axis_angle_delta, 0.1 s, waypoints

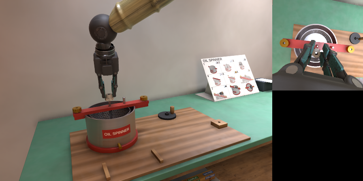R 897 -119 230, 32 -14 -94, -40 -92 0, 26. Camera 300 163 410, 79 -54 -28, -58 -82 -5

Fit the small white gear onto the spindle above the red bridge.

position: 1.7 -0.7 -0.4; rotation: 0.00 0.09 -1.00 1.0; gripper: 1.4
